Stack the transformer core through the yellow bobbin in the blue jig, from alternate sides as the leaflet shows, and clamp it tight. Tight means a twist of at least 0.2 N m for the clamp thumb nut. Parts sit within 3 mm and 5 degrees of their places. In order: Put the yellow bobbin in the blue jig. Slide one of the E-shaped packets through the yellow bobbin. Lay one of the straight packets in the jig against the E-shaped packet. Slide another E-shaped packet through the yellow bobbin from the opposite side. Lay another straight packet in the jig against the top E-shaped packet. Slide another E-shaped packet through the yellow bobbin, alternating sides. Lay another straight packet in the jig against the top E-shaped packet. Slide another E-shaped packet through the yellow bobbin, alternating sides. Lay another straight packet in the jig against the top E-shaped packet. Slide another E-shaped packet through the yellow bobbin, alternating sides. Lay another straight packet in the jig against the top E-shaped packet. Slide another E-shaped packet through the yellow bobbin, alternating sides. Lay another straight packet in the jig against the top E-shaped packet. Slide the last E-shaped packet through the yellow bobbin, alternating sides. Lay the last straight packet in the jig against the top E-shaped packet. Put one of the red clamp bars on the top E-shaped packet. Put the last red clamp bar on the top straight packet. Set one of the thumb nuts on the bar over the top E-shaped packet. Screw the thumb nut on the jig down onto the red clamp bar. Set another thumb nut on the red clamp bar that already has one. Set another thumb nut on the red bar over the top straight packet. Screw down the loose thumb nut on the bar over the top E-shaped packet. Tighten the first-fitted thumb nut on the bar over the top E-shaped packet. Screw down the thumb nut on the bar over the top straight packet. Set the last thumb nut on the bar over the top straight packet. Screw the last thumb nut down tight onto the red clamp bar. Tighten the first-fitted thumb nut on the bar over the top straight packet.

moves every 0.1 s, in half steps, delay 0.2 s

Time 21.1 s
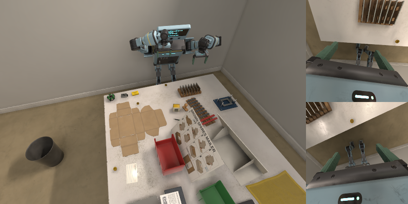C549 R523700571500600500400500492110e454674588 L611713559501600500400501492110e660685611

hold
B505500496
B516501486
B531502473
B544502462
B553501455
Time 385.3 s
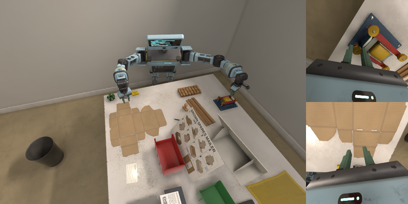C549 R435742464499600500413499451034e426698540 L684759492500600500421500439024e660712565

L500502500500614498500
L500502500500616498500e500498502
L500502500500616498500
L500502500500614498500
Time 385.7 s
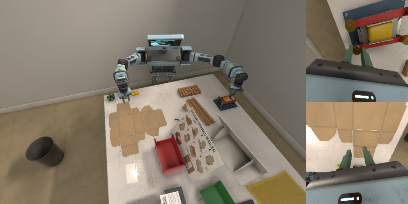C549 R435742464499600500413499451034e426698540 L684759492500600500405500532024e660713565

L500502500500614498500
Re500502500 L500502500500616498500e502496502
L500502502500616498500
L500502502500616500500
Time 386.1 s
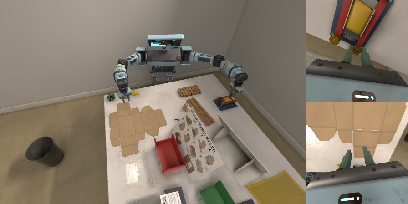C549 R435742464499600500413499451034e426698540 L684759492500600500464500593024e660713565

L500502502500616500500
L500502502500616500500e500498502
L500502502502614500500
L500502502502608500500
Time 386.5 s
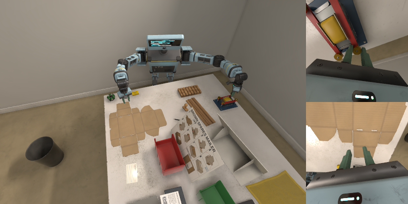C549 R435742464499600500413499451034e426698540 L684759493500600500539500592024e660713565

L500502502502568500500
hold
hold
L500502500500500498500
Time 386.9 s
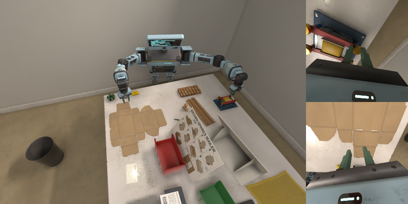C549 R435742464499600500413499451034e426698540 L684759493500600500591500542024e660713565

hold
hold
L500504502502498500510
L500504502502498500507
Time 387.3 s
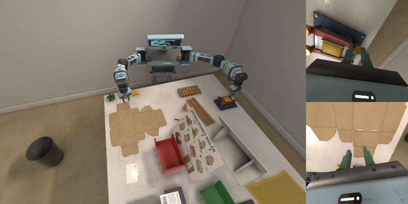C549 R435742464499600500413499451034e426698540 L684759493500600500591500541024e660713565

L500502500
hold
L500498498498492500500
L500498500498452500500
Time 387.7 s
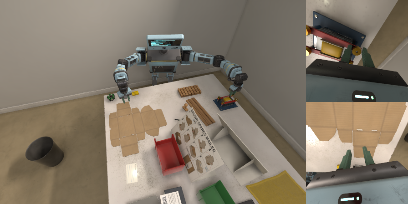C549 R435742464499600500413499451034e426698540 L684760493500600500591500542031e660713565

Re500502500 L500500500500410500500e500494500
L500500500500390500500
L500498498500388500500
L500500500500386500500
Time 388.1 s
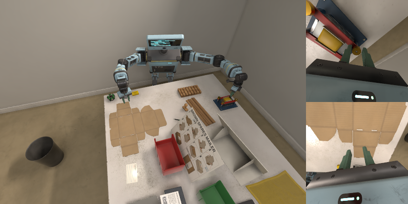C549 R435742464499600500413499451034e426698540 L684760493500600500563500578031e660713565

L500500500500386500500e498498500
L502500500500386500500
L500498500500386500500
Re500502500 L500500500500386500500e500496500
